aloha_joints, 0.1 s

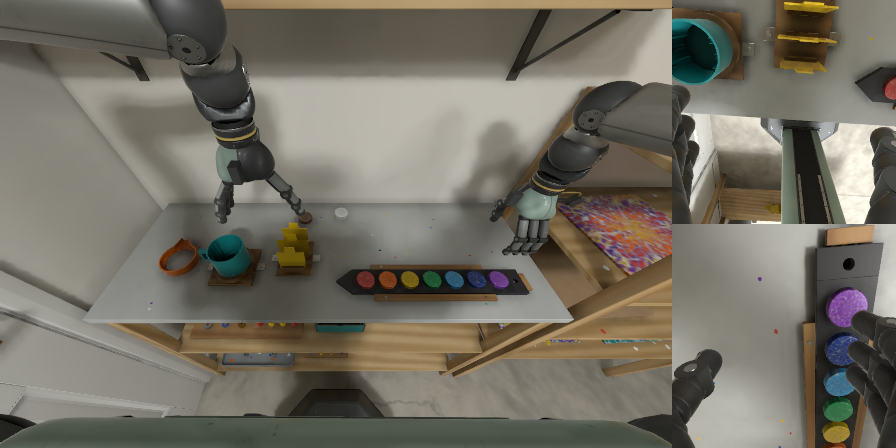R joints 127 60 -129 95 -83 17 -60, 514 -441 123, -1 1 -100, -100 0 1, 94, tips 0 -57 145, 23 56 147, 0 55 147, -23 56 147. L joints 144 29 -123 114 -69 41 -101, 462 150 256, 0 0 -100, 0 -100 0, 126, tips 0 76 145, 23 -74 147, 0 -74 147, -23 -74 147. Torso joints 702. Base. Camera 134 -1 568, 68 0 -74, 0 -100 0
[2.520, 0.504, -2.144, 1.987, -1.197, 0.716, -1.762, 1.00, 0.000, 0.076, 0.145, 0.023, -0.074, 0.147, 0.000, -0.074, 0.147, -0.023, -0.074, 0.147, 2.212, 1.045, -2.248, 1.652, -1.441, 0.301, -1.053, 0.75, 0.000, -0.057, 0.145, 0.023, 0.056, 0.147, 0.000, 0.055, 0.147, -0.023, 0.056, 0.147, 0.702, 0.000, 0.000, 0.000]

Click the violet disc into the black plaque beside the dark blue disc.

done
